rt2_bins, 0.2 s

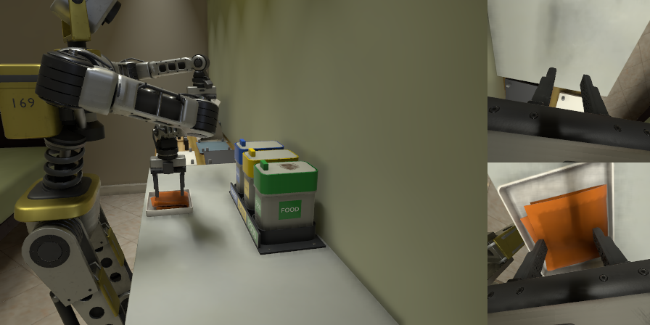R 244 149 47, 0 0 -100, 100 -6 0, 70. L 399 413 252, 0 0 -100, -100 5 0, 38. Base. Camera 194 -959 457, 25 93 -27, 96 -26 0

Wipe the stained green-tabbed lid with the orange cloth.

0 128 128 115 128 128 128 93 128 128 128 128 128 128 167 128 128 128
